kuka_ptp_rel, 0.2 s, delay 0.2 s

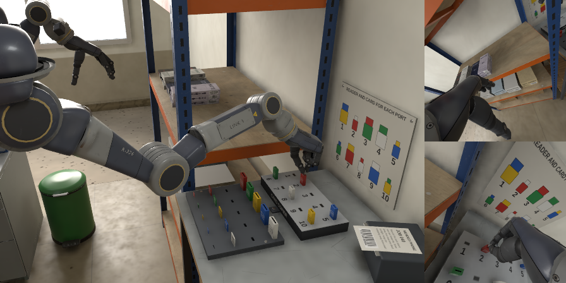R joints -8 54 3 44 -24 -63 34, 729 -181 68, 8 -2 -100, 91 -40 8, 0, tips 16 40 123, 17 51 125, 6 45 63, -10 43 56, -22 42 50. L joints -87 -60 135 130 76 -107 15, 326 355 259, 0 0 -100, -100 0 0, 96, tips 15 12 123, 21 -106 124, 4 -106 125, -13 -107 122, -28 -104 102. Torso joints 635. Base. Camera 66 -790 583, 46 77 -44, 85 -52 -2

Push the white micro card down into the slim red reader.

R: PTP_REL {A1 -0.05, A2 0.12, A3 0.03, A4 0.57, A5 0.08, A6 -0.63, A7 -0.27}
L: PTP_REL {A1 0.08, A2 0.03, A3 0.06, A4 0.06, A5 0.07, A6 -0.03, A7 -0.03}
